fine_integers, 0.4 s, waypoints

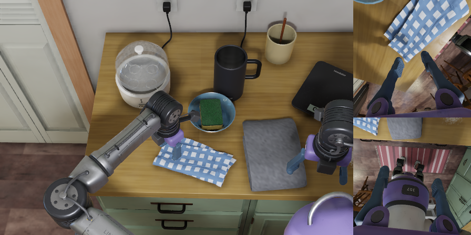R 374 46 302, 0 0 -100, 0 -100 0, 100. L 464 423 96, 0 0 -100, -58 -81 0, 42. Camera -104 201 1228, 50 17 -85, 24 -97 -5
37361,4588,30193,-31401,4,-14,10000,46409,42289,9610,29911,-9564,8,4218

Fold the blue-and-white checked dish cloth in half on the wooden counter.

37369,4572,30189,-31404,1,-14,10000,49108,41678,7181,26664,-16607,53,4518
